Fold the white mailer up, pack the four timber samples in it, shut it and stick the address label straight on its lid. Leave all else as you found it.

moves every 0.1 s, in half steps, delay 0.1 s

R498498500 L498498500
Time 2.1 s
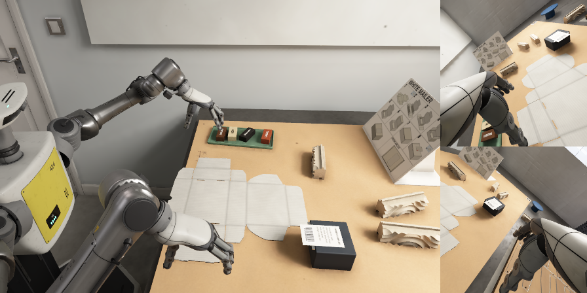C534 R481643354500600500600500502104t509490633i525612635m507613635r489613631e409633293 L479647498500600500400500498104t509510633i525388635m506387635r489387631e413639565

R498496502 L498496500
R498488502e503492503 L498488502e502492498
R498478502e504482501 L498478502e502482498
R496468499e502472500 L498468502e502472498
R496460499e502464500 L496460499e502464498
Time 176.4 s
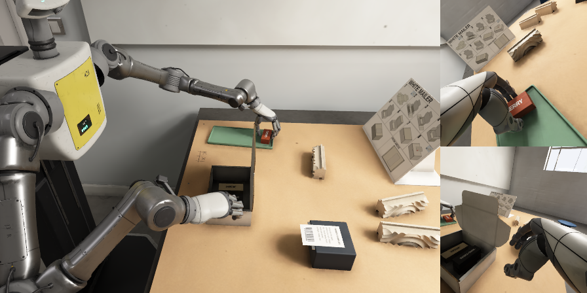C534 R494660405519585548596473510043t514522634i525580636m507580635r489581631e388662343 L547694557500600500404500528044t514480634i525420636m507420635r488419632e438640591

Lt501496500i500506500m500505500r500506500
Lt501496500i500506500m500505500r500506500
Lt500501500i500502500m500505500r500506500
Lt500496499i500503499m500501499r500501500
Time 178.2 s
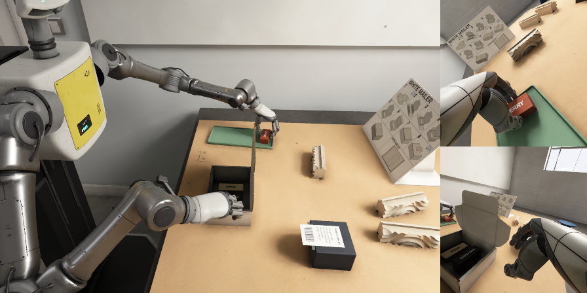C534 R494660405519585548596473510043t514522634i525580636m507580635r489581631e388662343 L547694557500600500404500528033t514476634i525427635m507426635r488426632e439640591

L498484498t502479495r501504499
L498462498t502479495
L494436497500502500500t502479495
L489420491500506500500t502479495
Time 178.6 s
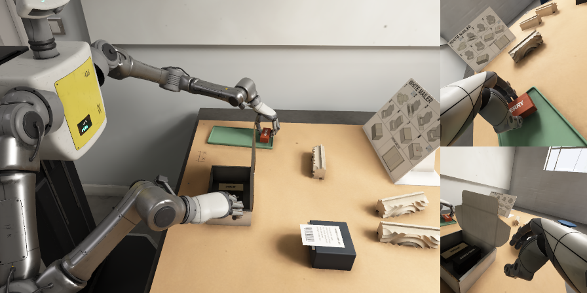C534 R495660405519585548596473510043t514522634i525580636m507580635r489581631e388662343 L547689557500600500404500528033t514476634i525427635m507426635r489426632e439637593

L474424474500514500500t502479495
L453442450500528500500t502479495
L438464431500538502500t502479495
L429478424500542502500t502479495
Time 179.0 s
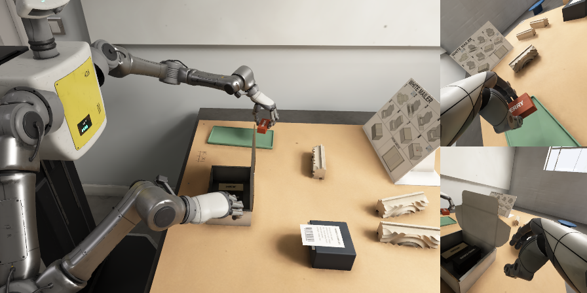C534 R494660405519585548596473510043t514522634i525580636m507580635r489581631e388662343 L540676549501600500409501541033t514476634i525427635m507426635r489426632e437631598

L426486420498544502500t502479495
L424488421498544502500t502479495
L426488420498544502500t502479495
L424488421498544502500t502479495
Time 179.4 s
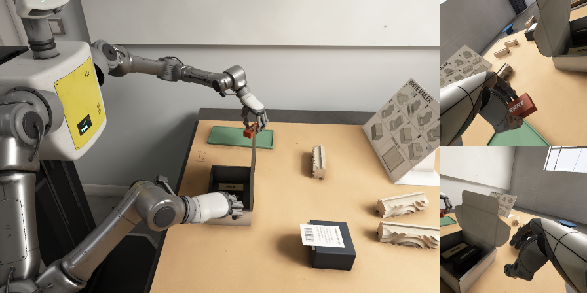C534 R494660405519585548596473510043t514522634i525580636m507580635r489581631e388662343 L525673533501600501426500567033t514476634i525427635m507426635r489426632e435629601

L426488420498544502500t502479495
L426488418500546500500t502479495
L432490414500544500500t502479495
L443492407498544502500t502479495
